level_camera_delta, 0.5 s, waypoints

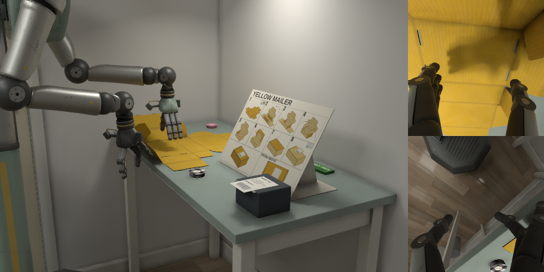R -254 504 1415, 8 100 4, 34 -6 94, 79, tips 0 -54 145, 23 103 129, 0 43 144, -23 103 129. L -150 461 1747, 1 100 1, -43 0 90, 126, tips 0 76 145, 23 -74 146, 0 -74 147, -23 -74 147. Base. Camera 526, 0 27 96, 100 0 0

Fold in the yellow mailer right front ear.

R500500500500499500473t500516489i500500500m500488487r500500500 L499548500499499498500t500500500i500500500m500501500r500500500 B500499500
